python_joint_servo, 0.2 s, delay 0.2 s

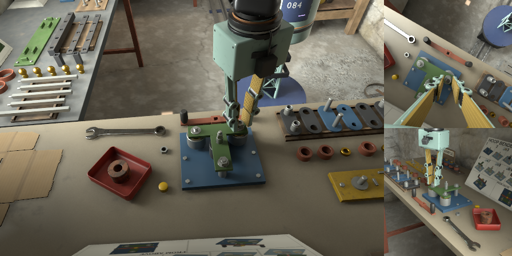R joints 26 49 99 0 33 133, 760 -349 98, 0 0 -100, -37 93 0, 28. Torso joints 166. Camera 1179 -469 562, -65 0 -76, 6 100 -5
arm.servo_j([0.446, 0.852, 1.720, -0.001, 0.571, 2.315])
arm.gripper.move(0.028)
torso.move(0.166)

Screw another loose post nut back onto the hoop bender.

arm.servo_j([0.446, 0.852, 1.721, -0.003, 0.571, 1.650])
